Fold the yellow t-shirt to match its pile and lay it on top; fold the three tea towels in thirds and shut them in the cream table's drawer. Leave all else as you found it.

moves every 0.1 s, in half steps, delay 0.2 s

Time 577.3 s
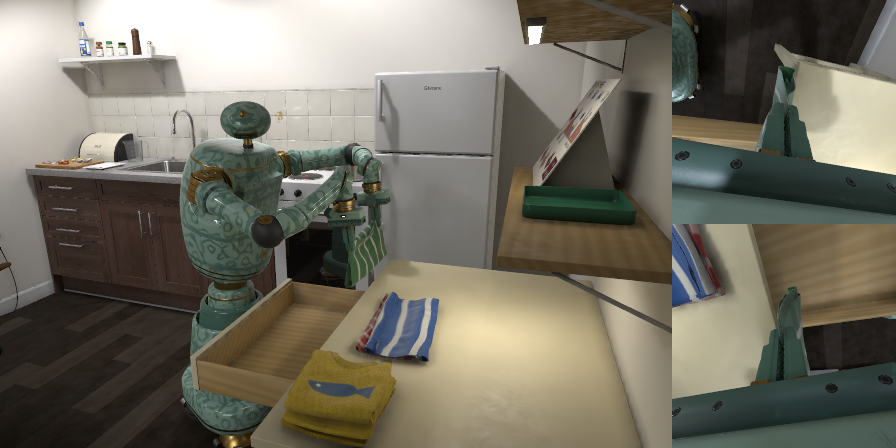C516 R509625613513599495407514535004e451596571 L534624678513599496593486465003e516569752

hold
B500499500
B500493500
B501482501
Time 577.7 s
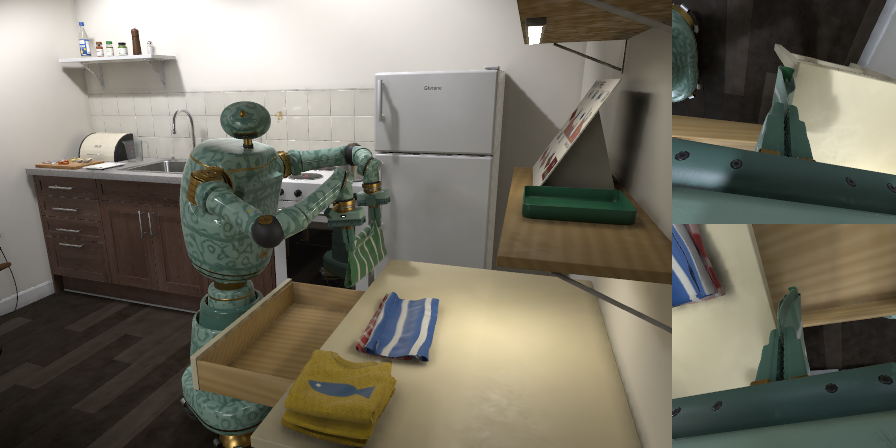C516 R509625613513599495407514535004e451596571 L534624678513599496593486465003e516569752

L498498496 B502470501
B504460501
B504452501
B505444502
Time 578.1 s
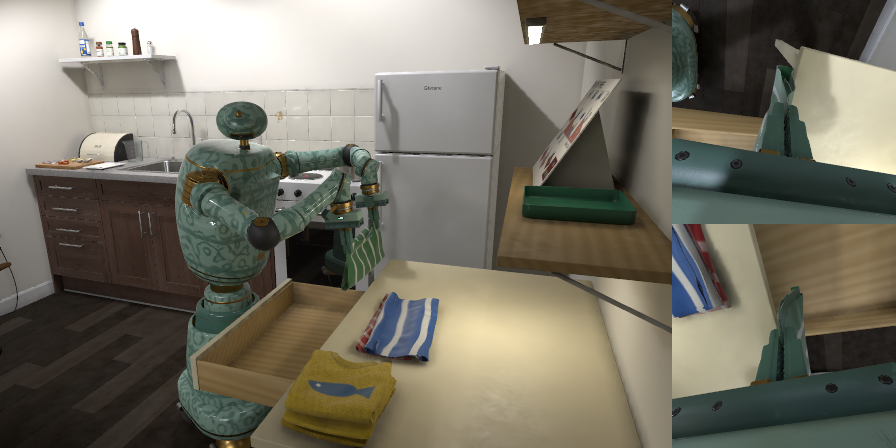C516 R506625602513599495407514535004e448596560 L531624668513599495593486465003e513569742

B505438502
B505435502
B505432502
B506431502
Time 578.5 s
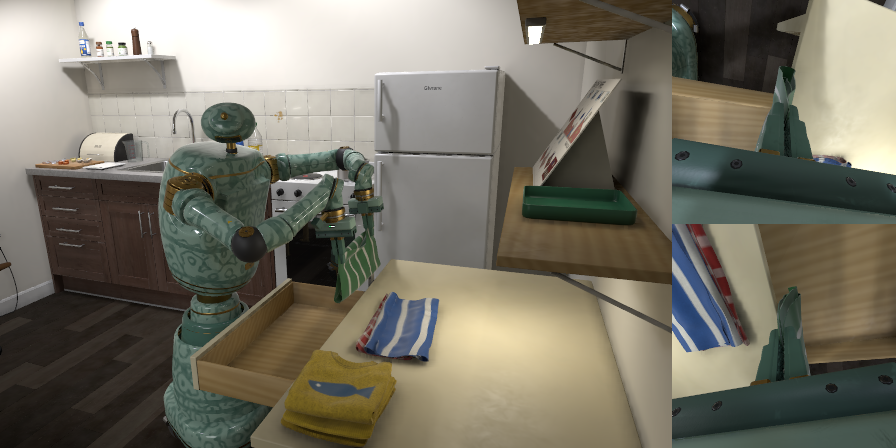C516 R499625578513599495407514534004e441596536 L524624644513599496593486465003e505569718

B505434502
B505437501
B505442501
B504449501
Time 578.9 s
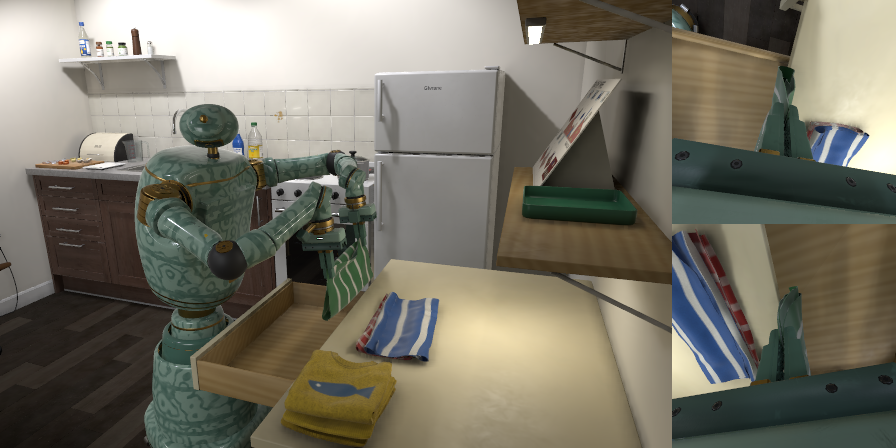C516 R492625552513599495407514534004e433596509 L516624617513599496593486466003e496569691

B503457502
L499500503498500501500 B503466501
B502477501
B501488500
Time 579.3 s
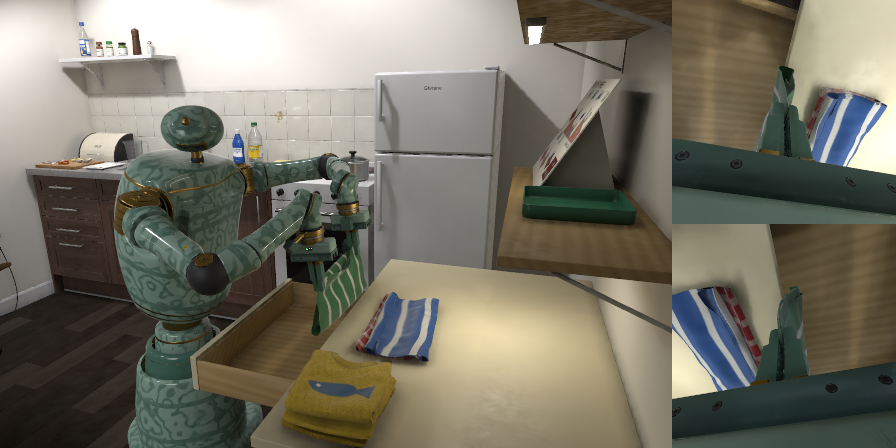C516 R486625534513599496407514533004e429596491 L510624599513599496593486466003e491569674

L500498504
hold
hold
hold
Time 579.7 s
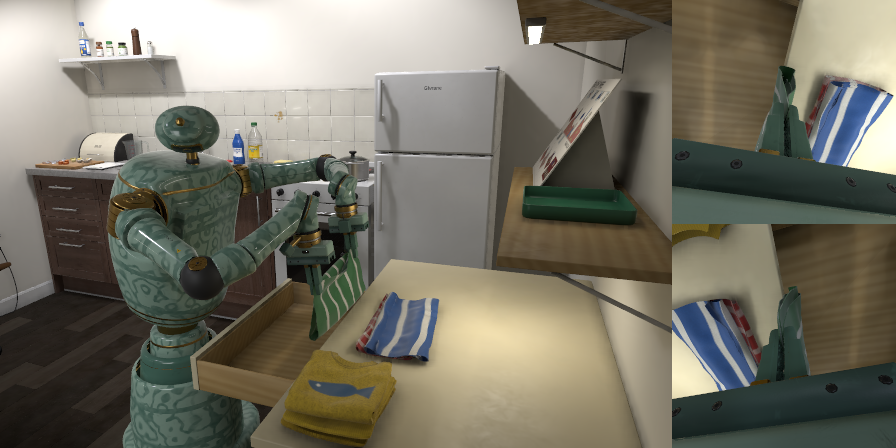C516 R486625531513599495407514533004e428596488 L510624597513599495593486466003e490569671

hold
hold
hold
R485516505499502498500 L487516504498502496500
R472532511497504495500 L478536509497502495500
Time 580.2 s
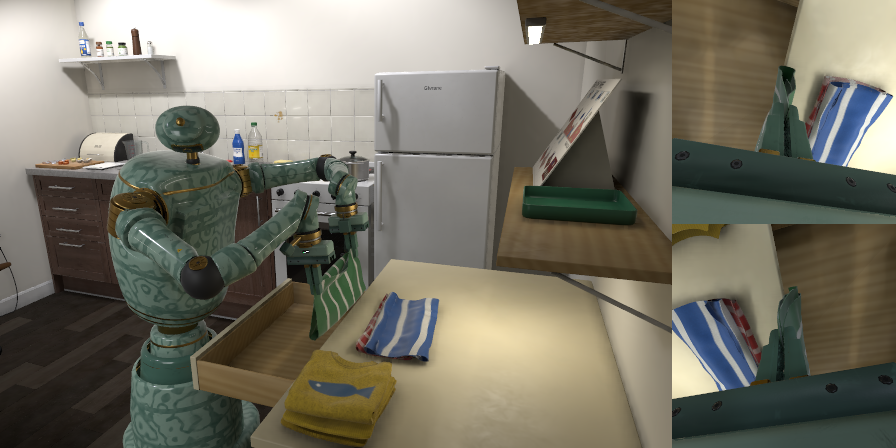C516 R486625531513599495407514533004e428596488 L510624597513599495593486466003e490569671

R474544511496502493500 L478548511496502493500
R484548508498500492500 L486550507498502492500
R491554504498500492500 L490556503498502492500
R492558502498500492500e474560511 L492558502497500490500
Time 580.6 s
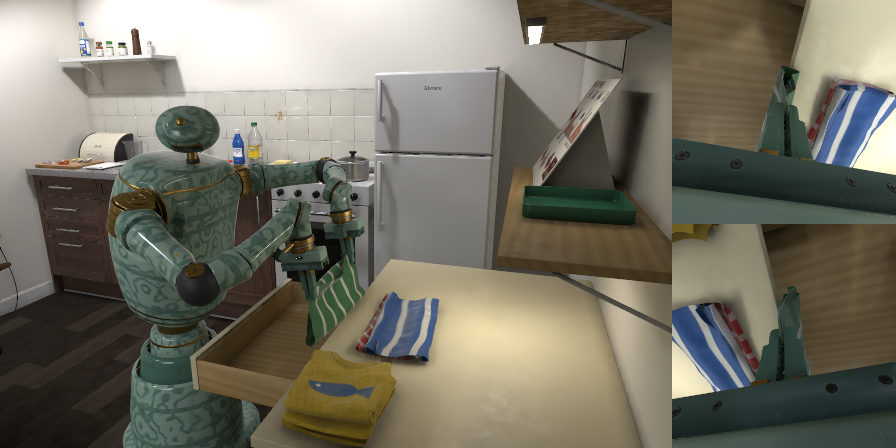C516 R482631533517598493408518535004e425601487 L507631598516598494592482466003e490573674

R494560501495500489500e469566515 L495558503495500489500
R496560502495500485500 L496558502494500487500
R497558504494500483500 L496558502495500485500
R495558503494500483500 L493558504494500483500
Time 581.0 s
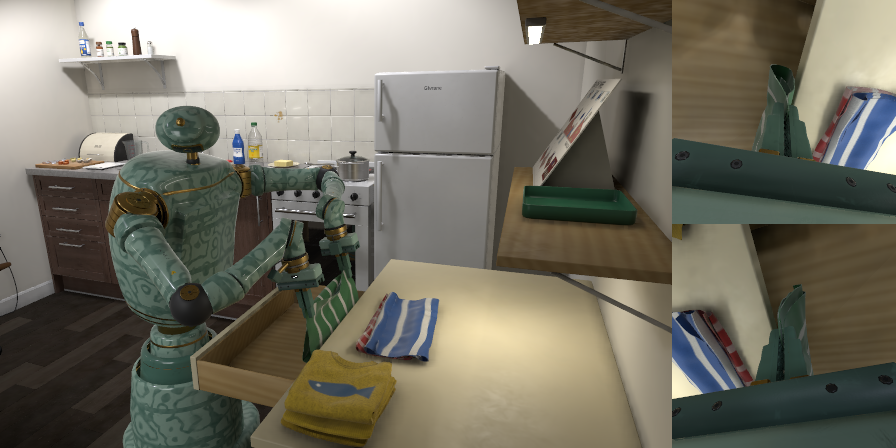C516 R480645533524597491410526534004e417617490 L505645598524597491590474466003e489583676

R485552505494500483500 L483552506493500481500
R476548510494500483500 L473548509494502483500
R469546510494500483500 L468544511495502485500
R468544511495500485500 L469542513496500487500
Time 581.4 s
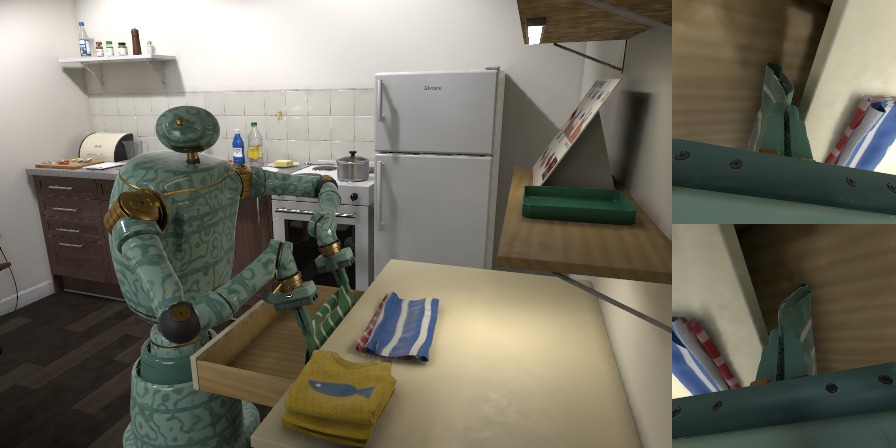C516 R479656534534593487413536533004e411625492 L504656599534593487587463467003e487589677

R464542513497500488500 L466542512496500487500
R464538513497500488500 L464538513495500489500
R466536512497500488500 L464536513495500489500
R466534512496500491500 L466534512497500490500
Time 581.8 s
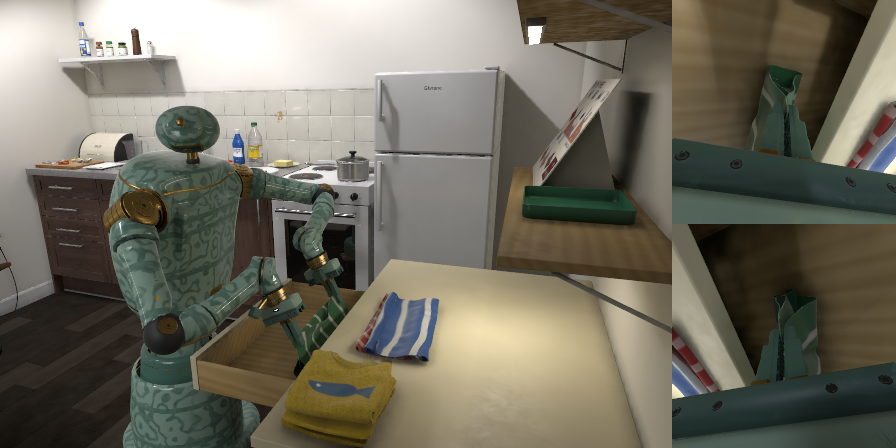C516 R472667537544588484417547531004e399632492 L496666602544588483582453469003e484599680

R468532511496500491500 L468534511497500490500
R469532510497500490500 L469532510496500493500
R474528511498500492500 L471528510496500493500
R476526510497500495500 L474524511498500492500
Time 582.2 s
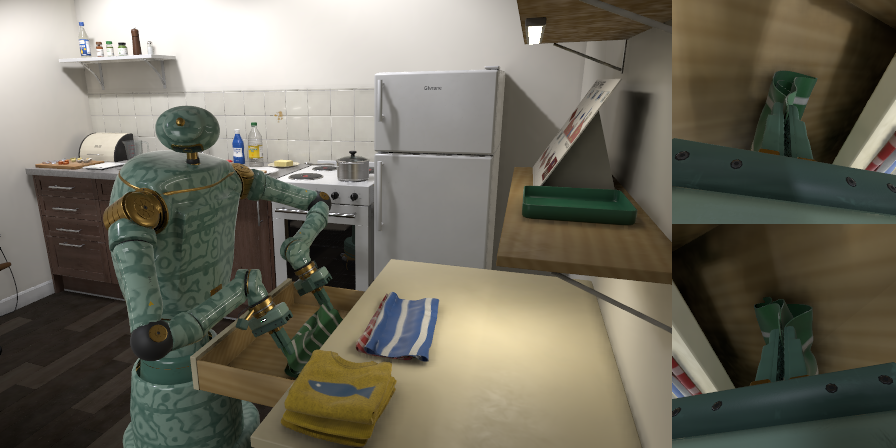C516 R465674539551584481421554530004e392635492 L490674604550584481579446470003e480606682

R475522508497500495500 L478520509e491516500
R477518507 L478518509498500496500e493512499
R479514508 L479514508498500496500
R485510505499500498500 L483512506
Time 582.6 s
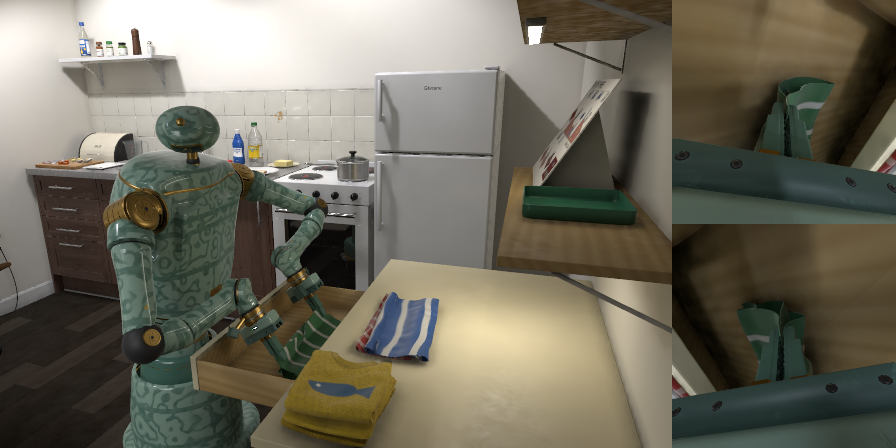C516 R460679541554582480423557529004e389637493 L485678606554582480577443471003e478610682

R491506504 L490506503
hold
R498500501
hold
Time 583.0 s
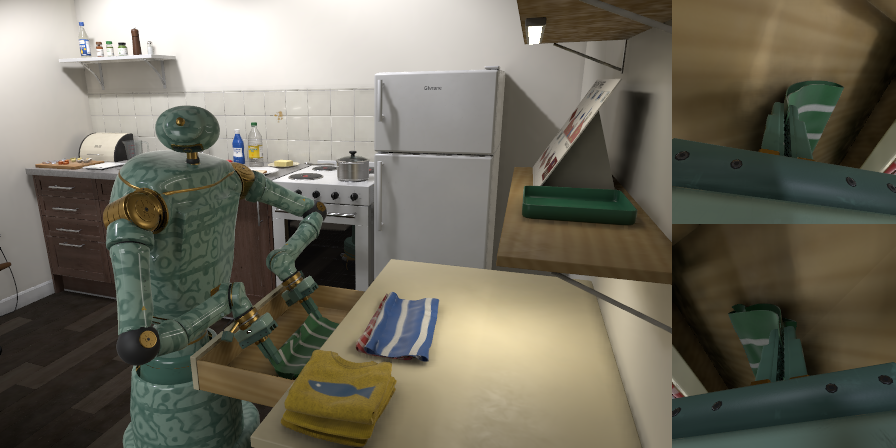C516 R457681542555581479424559528004e386638493 L482681607555581479576441471003e477612682

hold
hold
hold
R501500497 L502500499
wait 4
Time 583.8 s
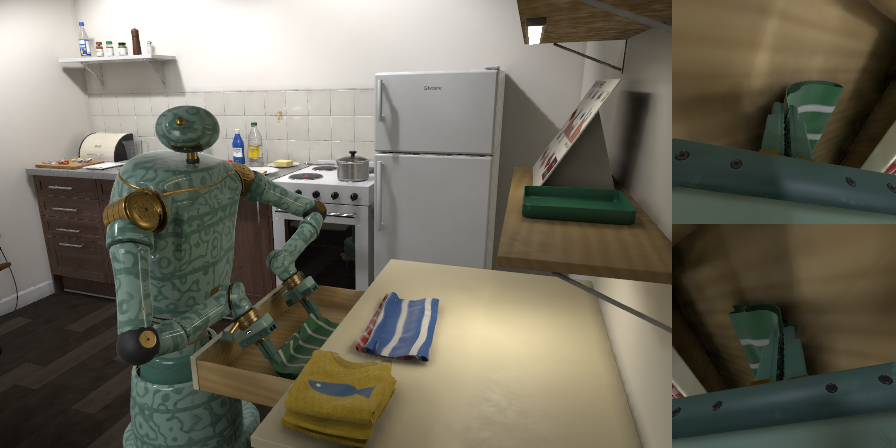C516 R457682542555581479424559528004e386637493 L482681607555581479576442471003e477612682

R502498499501500502510 L504498498501500502511
R506496499502500504520 L505496497502500504521
R508496498503500505500 L505494497503500505500
R504496498502500508524 L504494498502500508504
R494494501503500512500 L495496503503500512500
R485494505505500515500 L486496507505500515500
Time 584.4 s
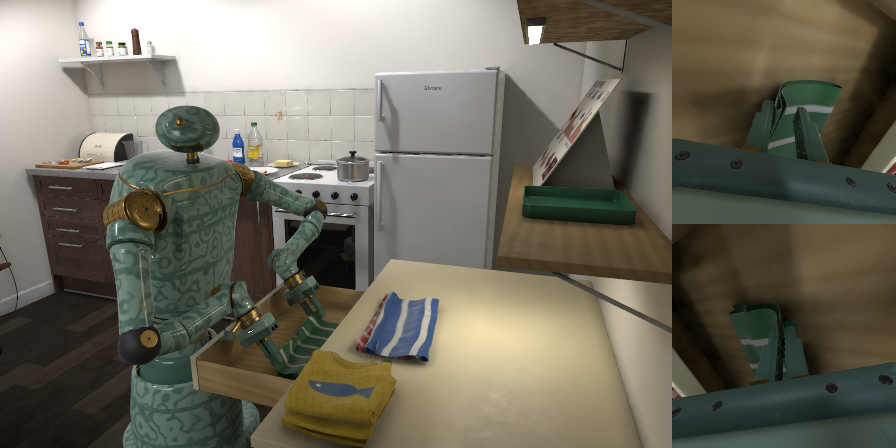C516 R458681542552583481422555529028e388637493 L483680607552583480578444470029e478610682

R478494509507500519500 L476494510507500519500
R472494511508500521504 L471494510509500522504
R469492510509500522500 L469492510509500522500
R469490510507500523500 L469488510508500521500
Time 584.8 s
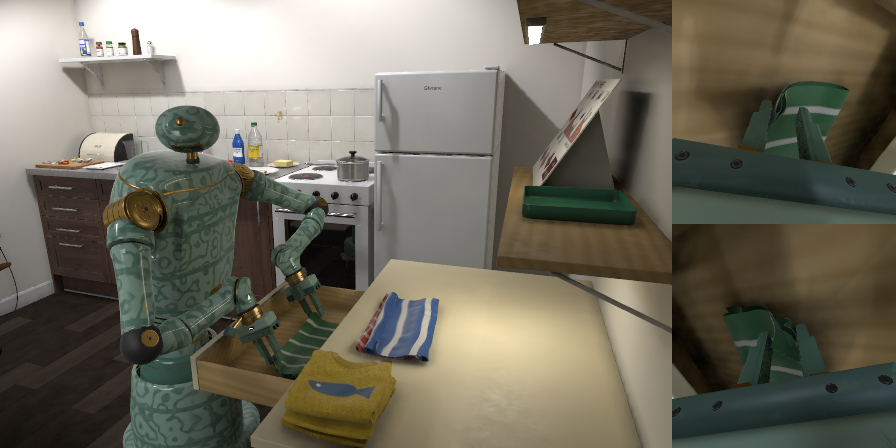C516 R455680543542590485416544532032e388637494 L479680608542590484584456468033e479607682

R472482511505500520500 L472480511507500519500
R476472510504500513506 L476472510505500515506
R483458506503500510500 L483460506503498512500
R490448503 L490450503
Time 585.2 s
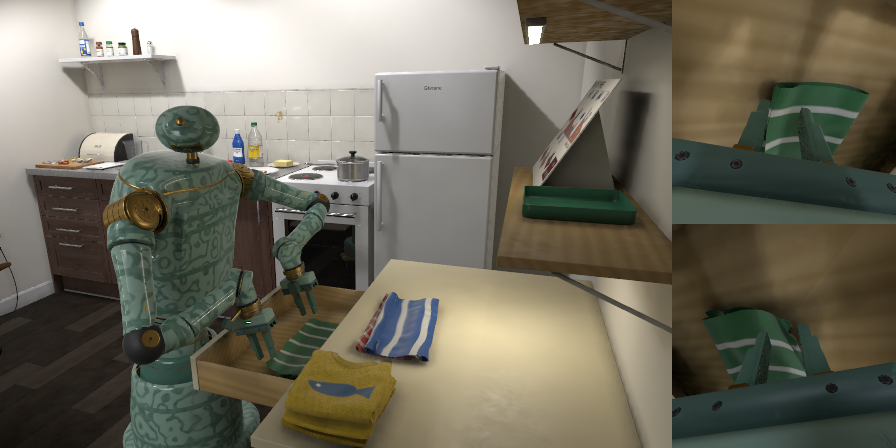C516 R449677545528595489411530533038e390638495 L474676611528595489589470466039e481604683

R496464500502500504500 L496466500502500504500
L498488501
L500498500
hold
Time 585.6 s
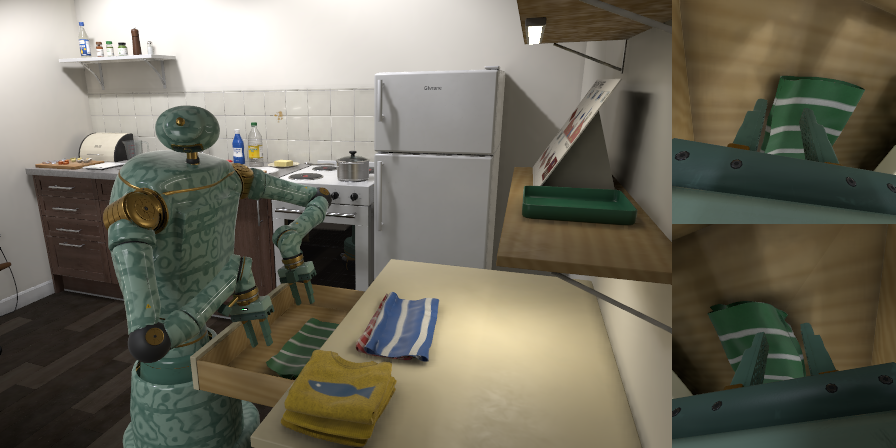C516 R447669546524597491410526534038e393636494 L472669611524597491590474466038e482600683

R504496500500500500505 L504494498500500500503
R522474491 L522474491
R543450483499502503505 L543454483501500502506e518458491
R557440476500500504500 L556446477502500504500
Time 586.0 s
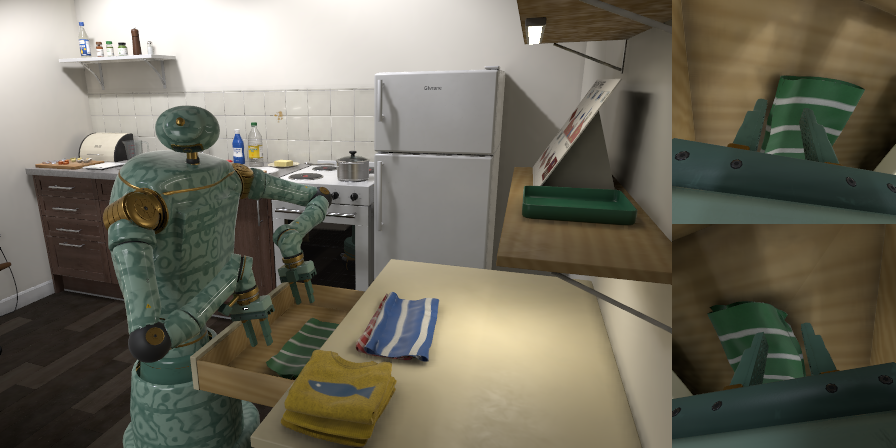C516 R448669546524597491409525534043e395635494 L472668611524597491590475466041e483598683

R566444475503500505507 L561446475503500505504
R571444472 L566446472
R573448471502500504507 L571450472501500502505
R578452468 L575454470501500502500
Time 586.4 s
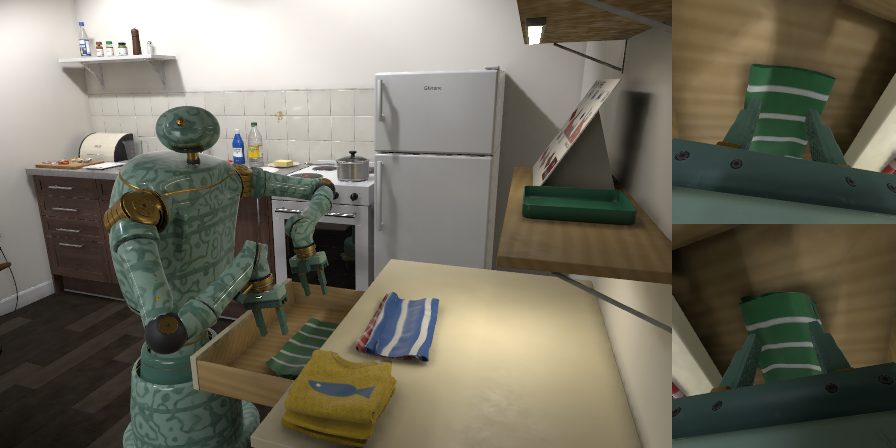C516 R460657540521597492409522535055e408626491 L484657606521598492591478465050e487589680

R584458468501500502506e547452501 L578456468501500502504
R585464465501500502500e545460509 L580462468501500502500
R583472466501500502505e541476520 L581470469501500502504
R583482469501500502500e539488530 L579482470501500502500
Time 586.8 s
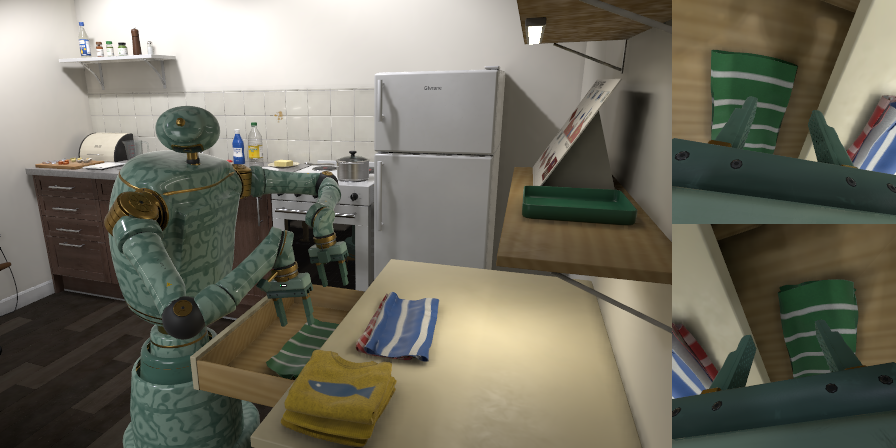C516 R477647533518598493408520535068e418617491 L500647599519598493591480465059e489583674

R584488468501500502504 L577488471501500502503
R580492468 L573490471501498502500
R576494469500500500503 L571492472501498502500
R569498473 L568496476
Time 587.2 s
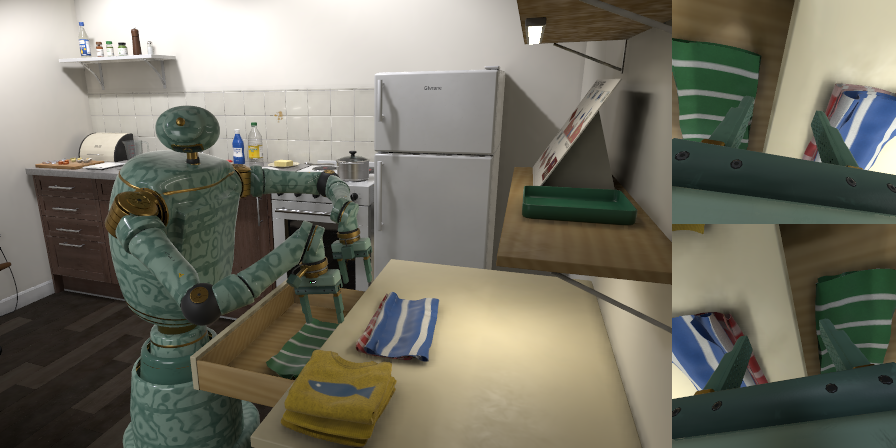C516 R495643526515599494408516535077e427613498 L517643592516599494592483465066e491582665

R564500476500500500500 L561500479500500500500
R557504479 L554502483500500500500
R550506480498500501500 L548506483503500501503
R541510484 L539512488
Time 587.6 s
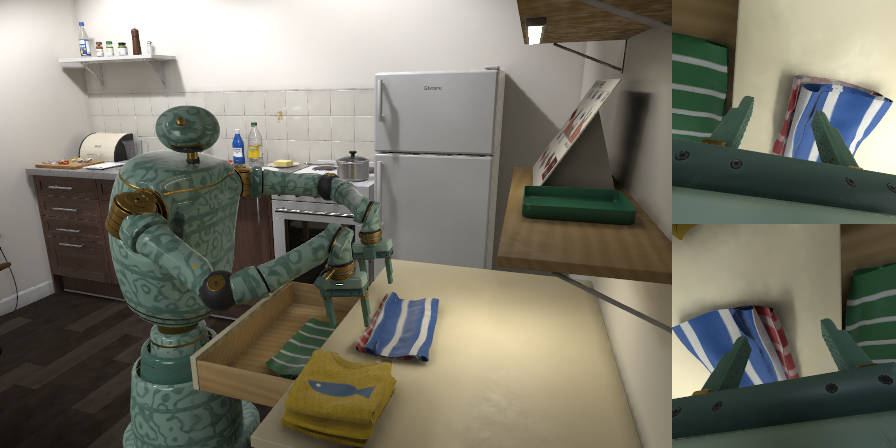C516 R509643521514599495407514535080e435608506 L531643587514599494593485465066e492584655

R533510486 L529512490
R516508492499502498500 L516506497
hold
R500500500 L498498501500500500500
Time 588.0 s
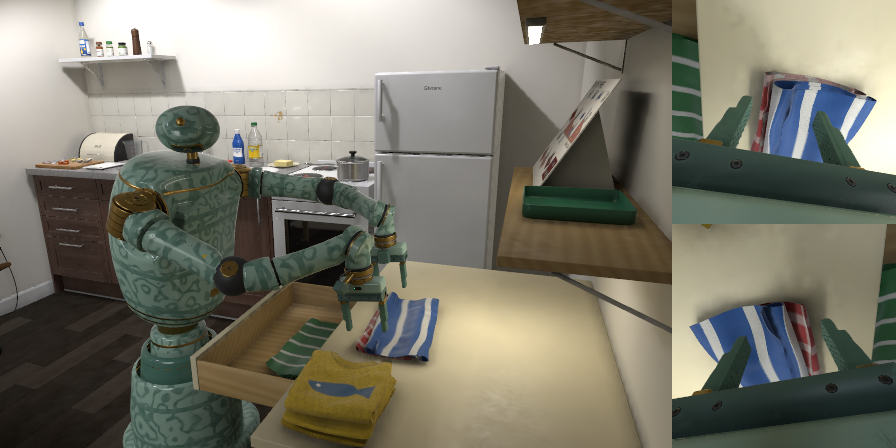C516 R517645517513599495407514535080e439603511 L538645584513599495593486465069e492585648

L498500501
hold
R498502501 L500500500500500500503
R498510501501500502500 L499508498
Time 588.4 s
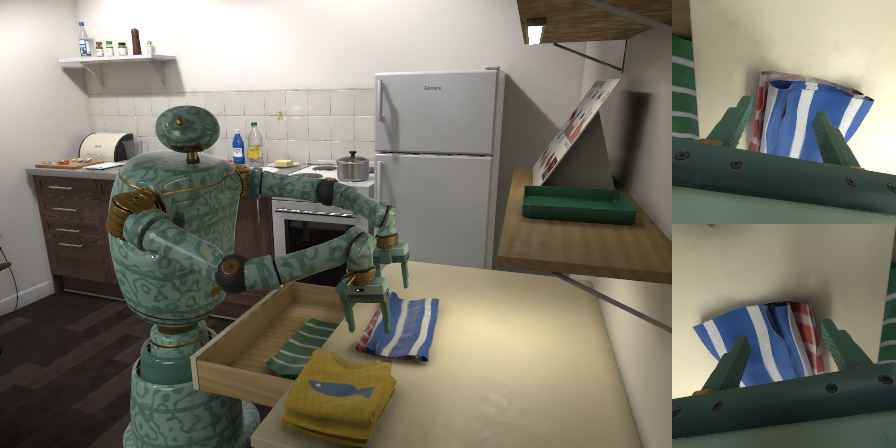C516 R518645517513599495408514535080e439603511 L538645584513599495593487465069e492585647

R500520500502500504503 L498520496501500502503
R501526502503500505500 L500526496502500504500
R501528502 L501528497503500505500
R501526502502500504500 L499526498
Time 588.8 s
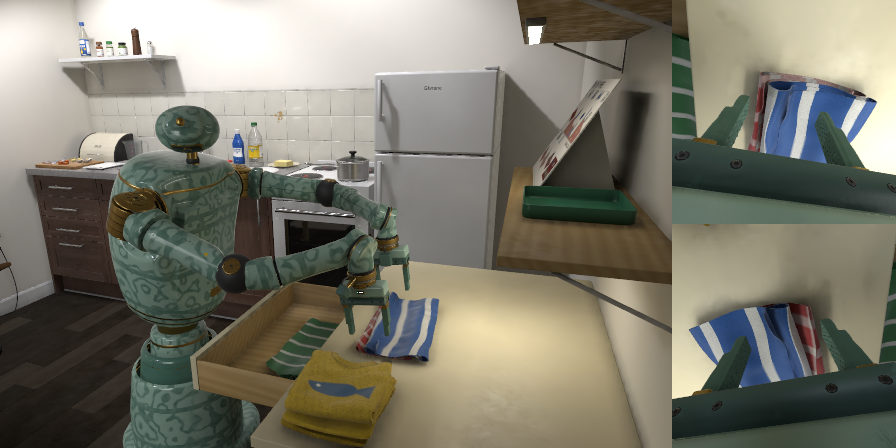C516 R518648517511599496407512536083e440603512 L538648583511599496593488465075e491587645

R500526500500500504500 L497526499501500502500
R500524500 L500524500501500502500
R498522501501500502500 L500520500
R498516501 L499516498501500502500
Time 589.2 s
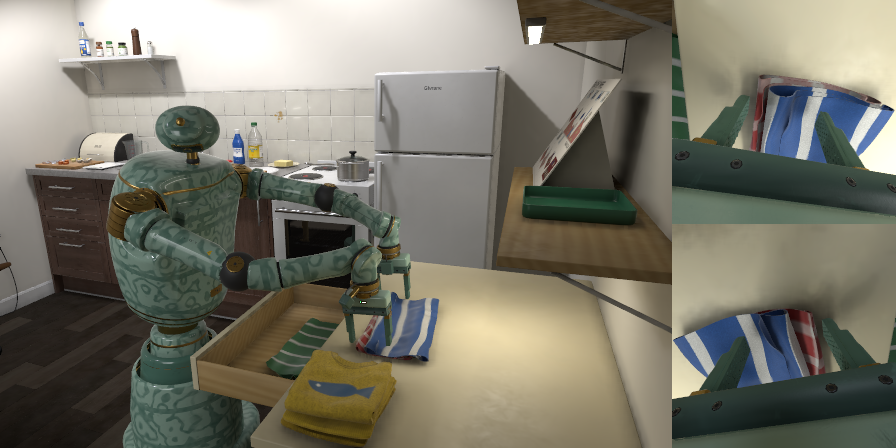C516 R518654518508600497407509536083e441603515 L539654583509600497593491465075e491590642

R500512500501500502500 L497512499
L498506501
hold
hold
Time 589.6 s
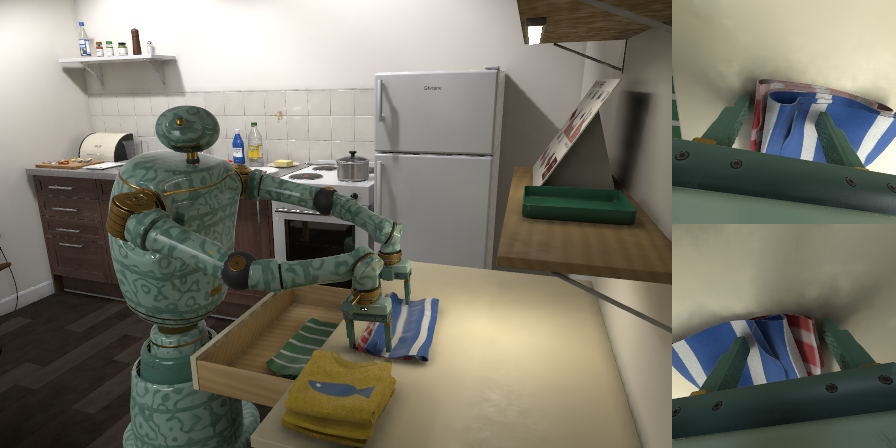C516 R518657517507600497407507535083e442603517 L539657583508600497593492465075e490592641

R502502499499500498493 L502504499499500498493
R506502499498500496485 L505502497498500496487
R510502497499500494500 L508502498497500495500
R510500497499500494492 L510502497499500494493
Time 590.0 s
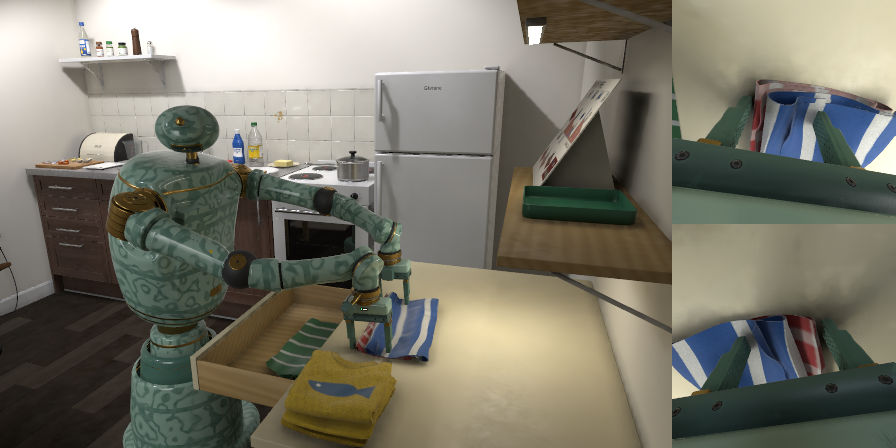C516 R518657517508600497407509535068e442603516 L539657583508600497593491465062e490592641

R509502496497500495500 L510502497498500492500
R509502496497500495493 L510502497496500493492
R509502496497500495500 L510502497496500493500
R509502496499500494492 L512502497499500494493
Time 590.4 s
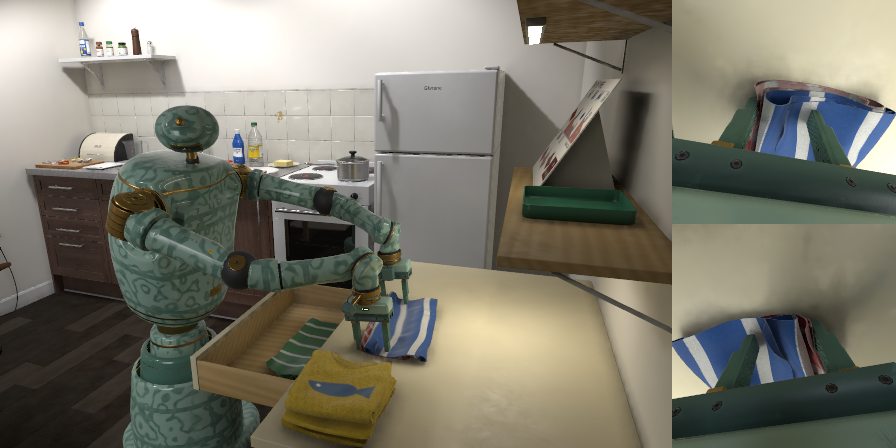C516 R520657517511599495407512535054e441603516 L540657582512599495593487465048e490592641

R510502497498500492500 L512502497499500494500
R509502496496500493492 L512502497496500493493
R511502495497500495500 L510502497496500493500
R511502495497500495492 L510502497496500493492
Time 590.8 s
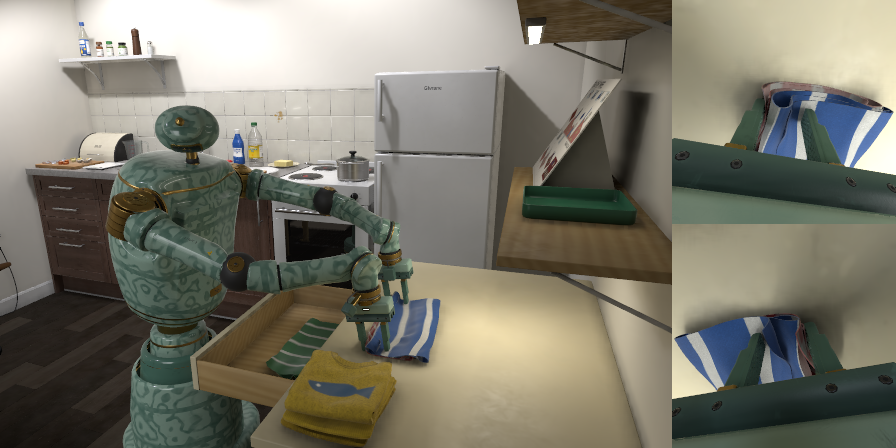C516 R522657516516598494408517535039e441604515 L542657581516598494592483465035e490592642

R510502497498500492500 L509504496499500494500
R510502497498500492492 L509504496499500494493
R509504496497500495500 L509504496496500493500
R509504496497500495491 L509504496496500493492
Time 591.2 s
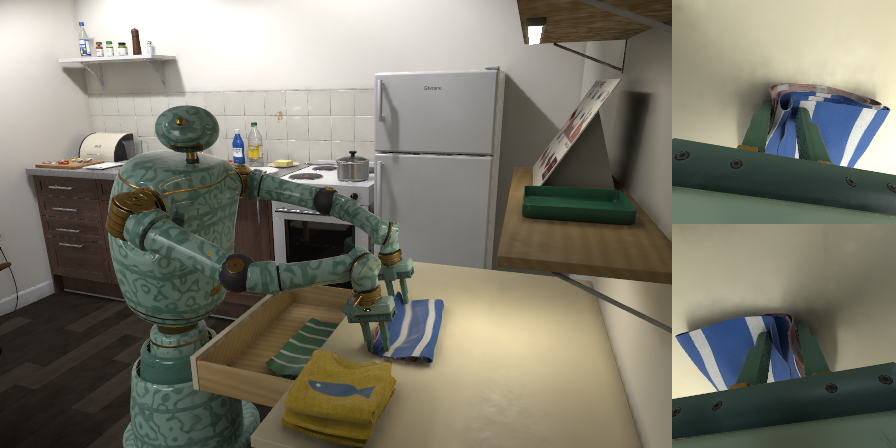C516 R524657515521598492409522534024e440605514 L544657581520598493591478465022e490592643

R510504497499500494500 L510504497497500495500
R509506496499500494493 L508502498499500494494
R507504496497500495500 L506502499499498494500
R505510497498500496489 L506506499498498496490
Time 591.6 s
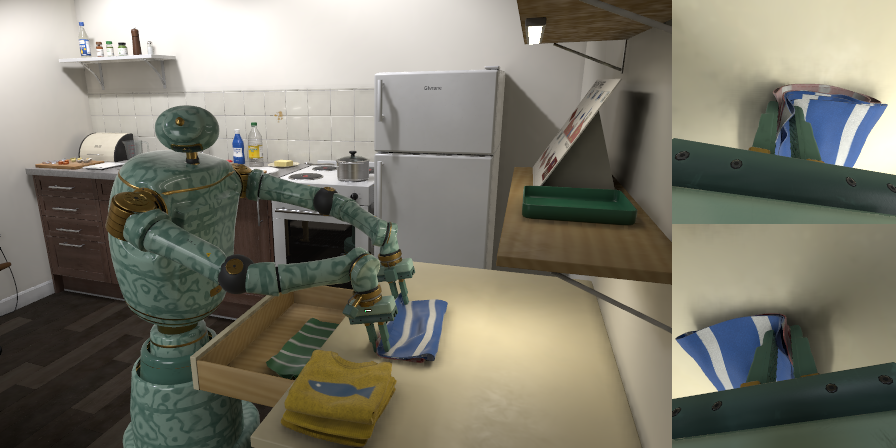C516 R526656515525596491410527534012e440605514 L545656580525596490590473465010e490592644

R505508497498500496500 L504506500498500496500
R499518498499500498500 L502514504498500496500
hold
hold
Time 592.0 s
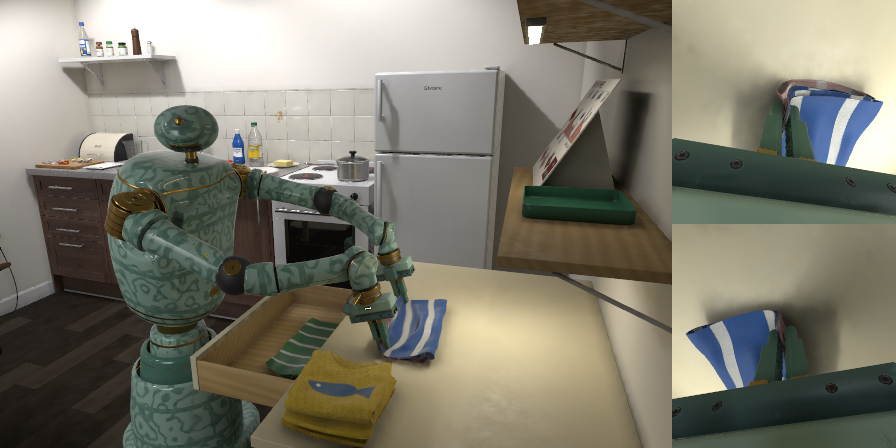C516 R527655515529595489411531533006e439606513 L546655579529595488589469467006e490592645

hold
R499498498 L502492504504500503500
R501478497501500506500 L504472503505500506500
R503460496502500508500 L504458500504500509500
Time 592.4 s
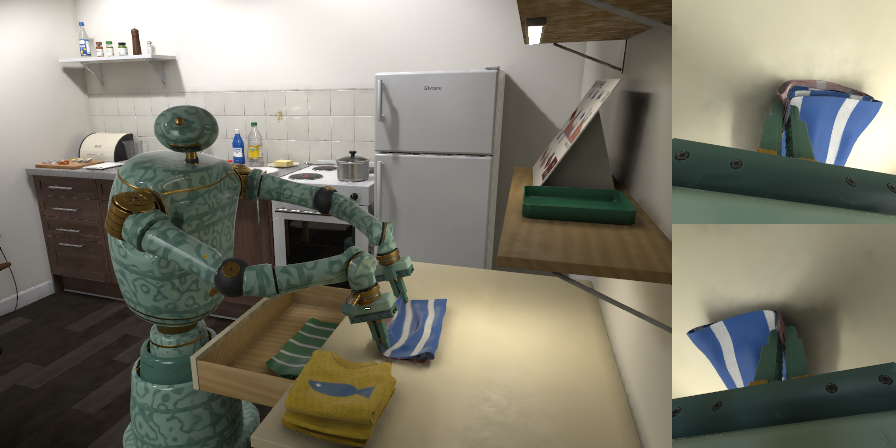C516 R526655515529595489411531533006e439606512 L546654580529595489589468466005e491592646

R504446498502500508500 L506444499502500508500e504464485
R504444498502500508500 L506444499502500508500
R505446497504500507500 L508448498504500507500
R504448498504502507500 L506450499504500507500
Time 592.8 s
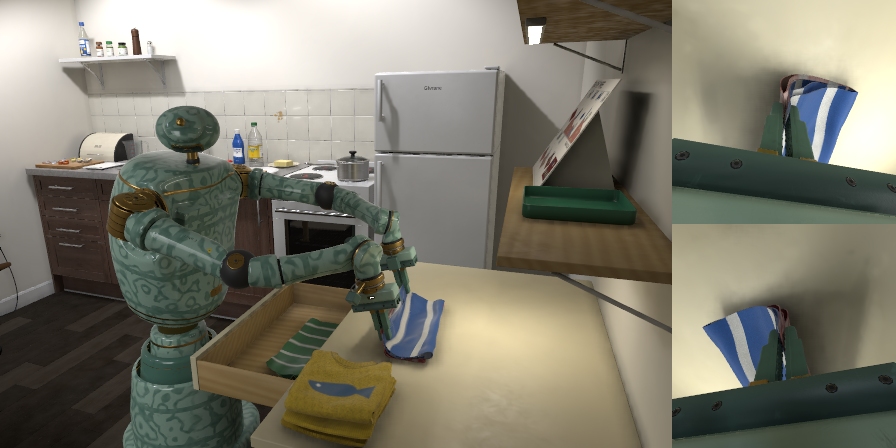C516 R527645514523597491409525534006e443599514 L547645580523597491591475466005e491586643

R499452498502502508500 L502450499503500505500
R496454502501500506500 L501454502503500505500
R496460502502500504500 L501462502503500505500
R496468502502500504500 L501468502
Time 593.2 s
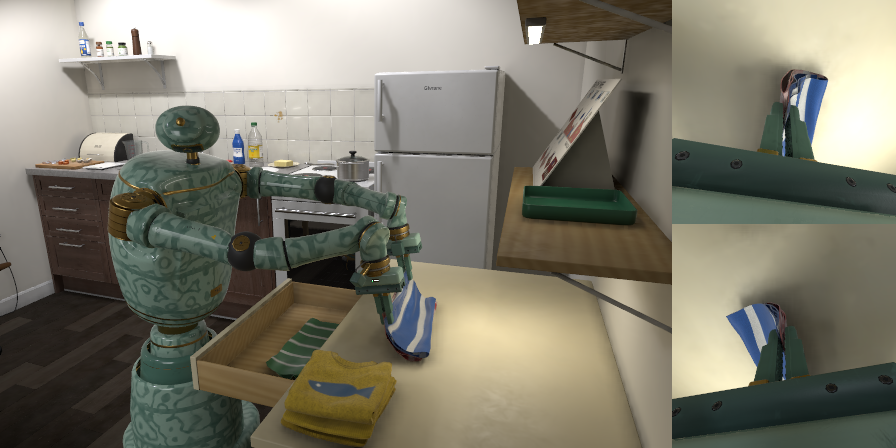C516 R528635514518598493408519535006e446590517 L548635579519598493592480465005e491581639

R496474502 L499474503501500502500
R496484502 L499486503
hold
hold
